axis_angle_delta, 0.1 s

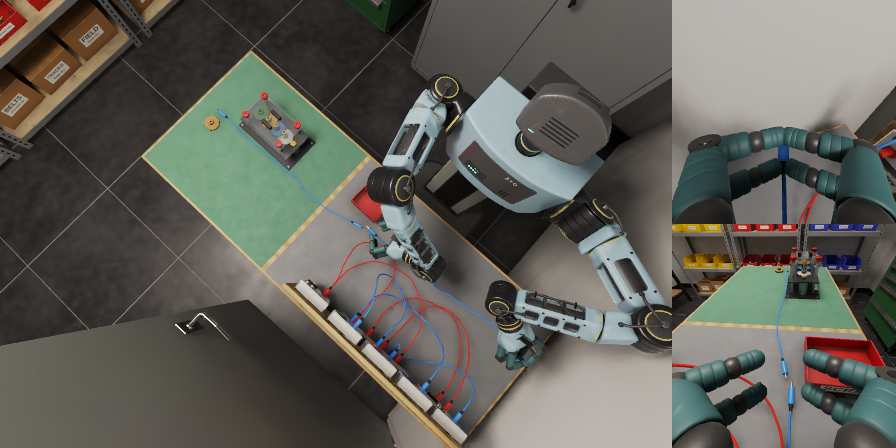R 401 -134 974, 8 -88 -46, -100 -9 0, 32, tips 19 -24 109, 19 24 109, -19 24 109, -19 -24 109. L 418 393 1134, 27 84 -47, 95 -31 0, 0, tips 19 4 106, 19 -5 107, -19 -9 109, -19 9 109. Base. Camera 601 -111 2213, -11 -10 -99, -68 73 0

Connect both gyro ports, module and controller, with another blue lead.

right position: -1.0 2.2 -4.5; rotation: 0.14 0.01 -0.99 4.3; gripper: 3.1; thumb: 0.0 0.0 0.0; index: 0.0 0.0 0.0; middle: 0.0 0.0 0.0; ring: 0.0 0.0 0.0
left thumb: 0.0 -1.4 -1.5; index: 0.0 2.1 -2.5; middle: 0.0 2.5 -3.0; ring: 0.0 -2.5 -3.0
